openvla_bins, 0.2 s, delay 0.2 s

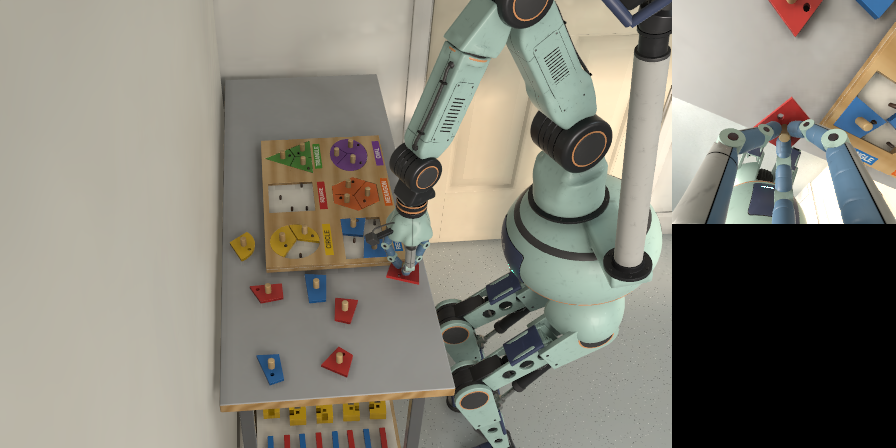R 142 83 1604, -1 75 67, -5 -67 75, 8, tips 0 -12 146, 11 7 146, -10 6 146. Base. Camera 1952, 1 -74 -67

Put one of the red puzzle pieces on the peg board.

112 113 141 130 83 87 0 128 128 128 128 128 128 128 128 128 128 128 128
